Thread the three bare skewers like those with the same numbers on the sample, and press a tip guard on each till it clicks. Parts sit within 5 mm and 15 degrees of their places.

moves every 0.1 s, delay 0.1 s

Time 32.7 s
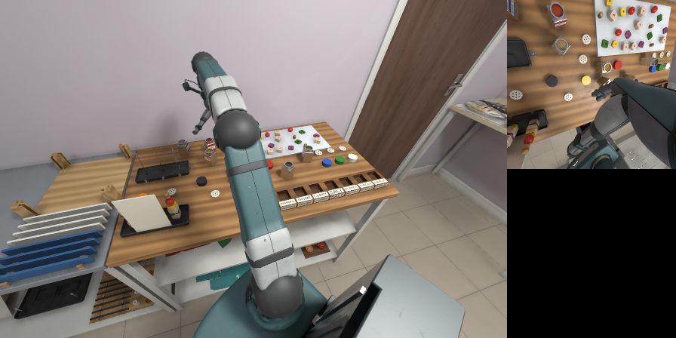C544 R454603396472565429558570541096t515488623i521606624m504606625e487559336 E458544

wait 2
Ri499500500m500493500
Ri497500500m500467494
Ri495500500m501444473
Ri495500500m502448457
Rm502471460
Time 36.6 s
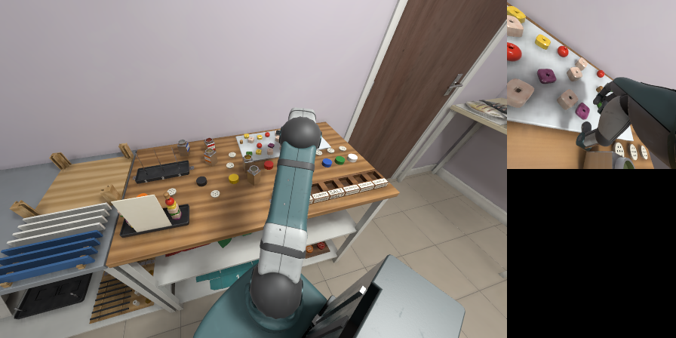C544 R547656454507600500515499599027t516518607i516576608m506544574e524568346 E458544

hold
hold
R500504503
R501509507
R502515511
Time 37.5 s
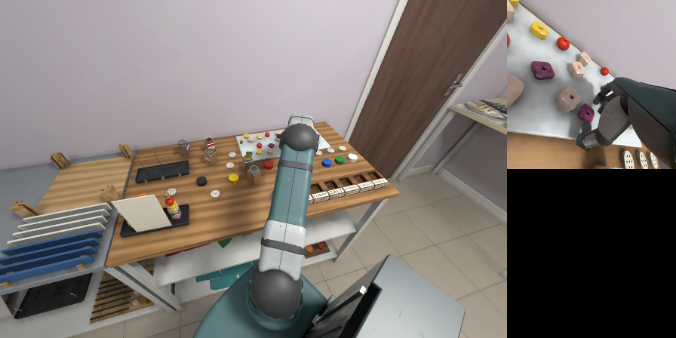C544 R548664459507600500514499599027t516518607i516576608m506544574e525576351 E458544

R500505499500500500500i501495500
R500503499i500495500
Ri500495500
Rt500501500i500495500
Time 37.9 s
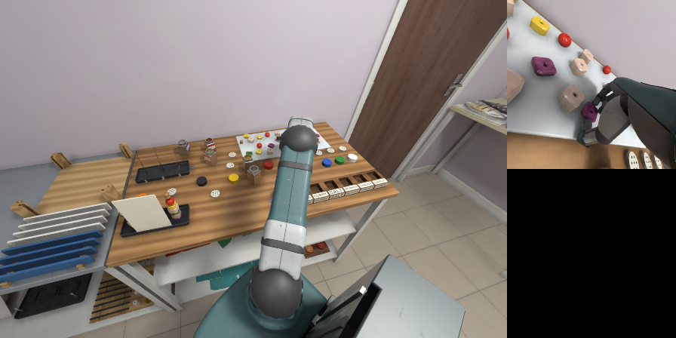C544 R548666460507600501514498599020t517522606i517570607m506544574e525577352 E458544

Rt500497500i501495500
Rt500501500i500499500
Rt500503499i500499499m500500498
Rt500506499i500498499m500500497
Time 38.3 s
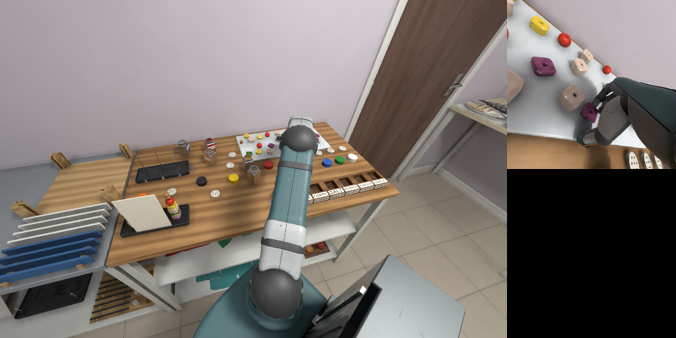C544 R548666460507600501514498599018t517521606i518566607m506544574e525577352 E458544

Rm500500497
R500501500t501504499i501495499m500500497
R500494500m500500497
R498485499m500500497
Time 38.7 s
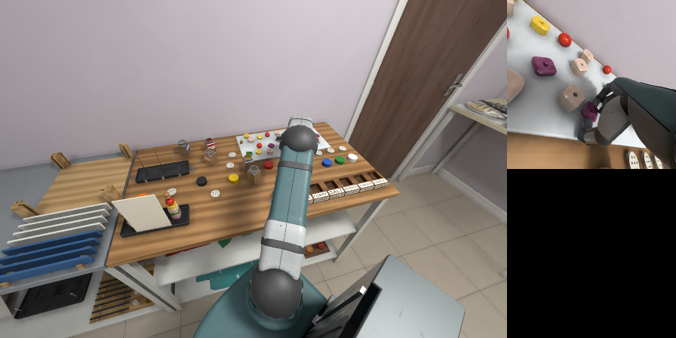C544 R548665459507600501514498599015t517525606i517567607m506544570e525577351 E458544

R487475496500498500500
R474469493500496500500m500500497
R460472490500494500500
R451478488500493500500t499502499m500500497
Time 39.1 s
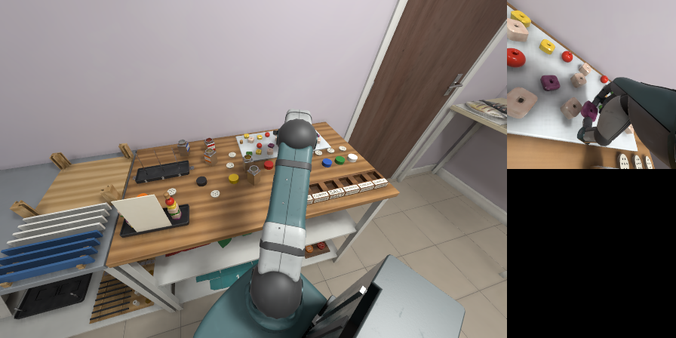C544 R541655458507600501511498599015t518525606i518567608m506544567e522571348 E458544

R446484487500492500500
R445487487499491500500m500501497
R444489486499491500500
R444489486500491500500
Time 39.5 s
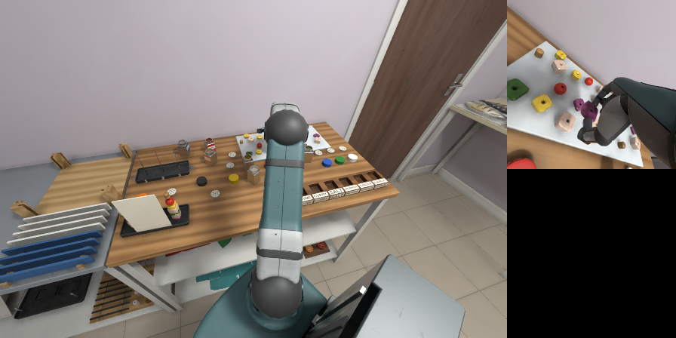C544 R515648451507600502496498600015t517526606i518568608m506545563e512560340 E458544

R444489486500491500500
R443490487499491500500
R443490487499491500500
R443490486500490500500
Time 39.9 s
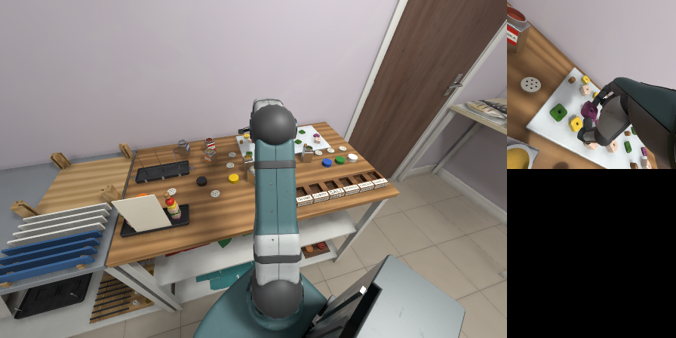C544 R495644446507600503484498599016t517526606i518568608m506545563e506556336 E458544

R443489486500490500500
R442489486500490501500
R442489486500491501500
R443489486500490500500
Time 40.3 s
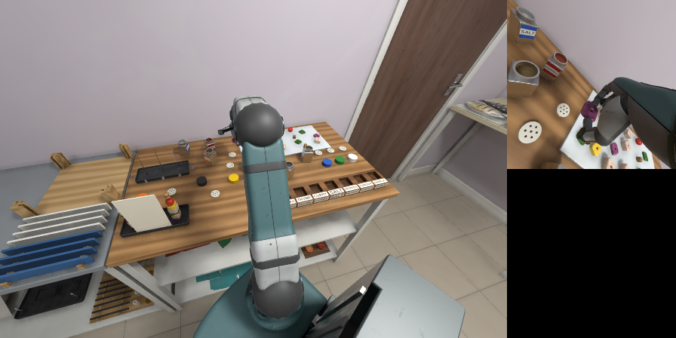C544 R469639439506600504468498595016t517526606i518568608m506545563e496553331 E458544

R443490486500490500500
R443490486499490500500
R443490486499491500500
R443490485500491501500
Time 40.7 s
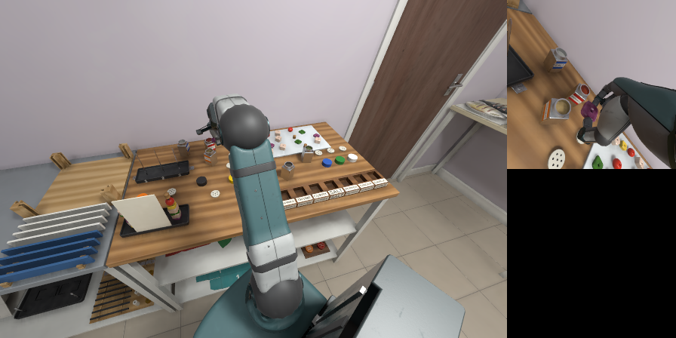C544 R448635434506600504456499590016t517526606i518568608m506545563e491553329 E458544

R443490485500491501500
R443489485500490500500
R443489486500490500500
R444490486500491500500
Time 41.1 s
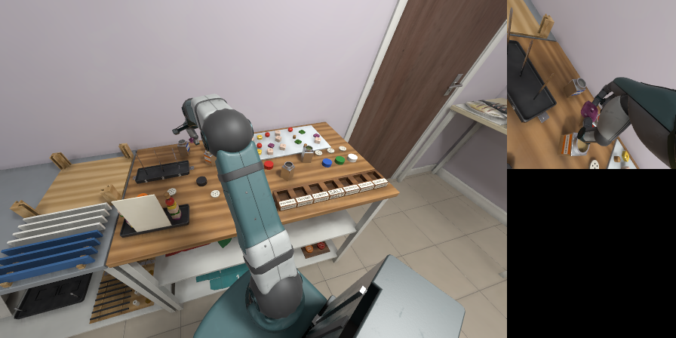C544 R424630428505600505444499583016t517526606i518568608m506545563e483555329 E458544

R444490485500491501500
R443490485500492501500
R443490485500492501500
R445492486500492500500
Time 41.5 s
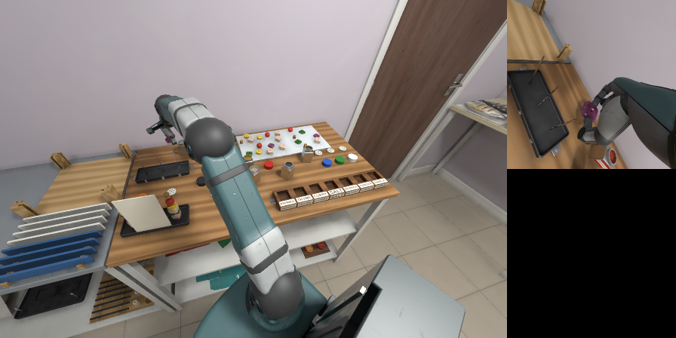C544 R401626422504600506434499575016t517526606i518568608m506545563e474560329 E458544

R449495486500492500500
R453499488500493501500
R461504490501495501500
R471509492500496501500
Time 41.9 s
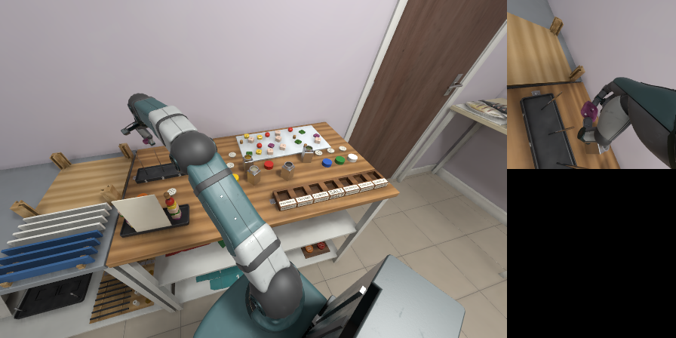C544 R380625417504600506426499568016t517526606i518568608m506545563e463569331 E458544

R482511494
R490511497500499500500
R496508499
hold
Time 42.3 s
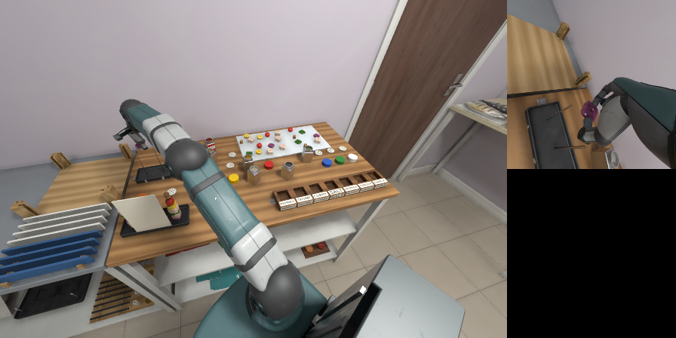C544 R373629415504600506424499565016t517526606i518568608m506545563e458575332 E458544

hold
hold
R500500500
R499500499
R496501495500499500500
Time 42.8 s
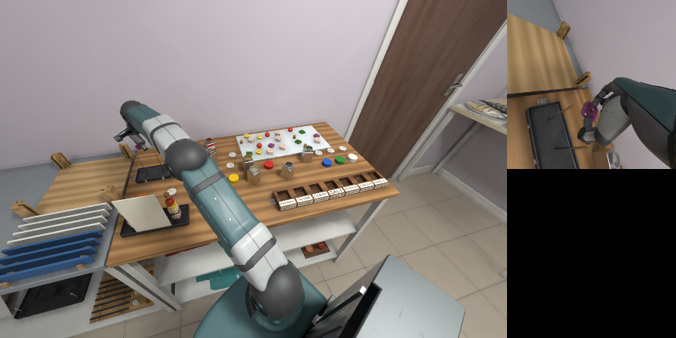C544 R373630415503600506424499565016t517526606i518568608m506545563e458575332 E458544

R492501491500498500500
R490502488500497500500
R491503488
R494504492
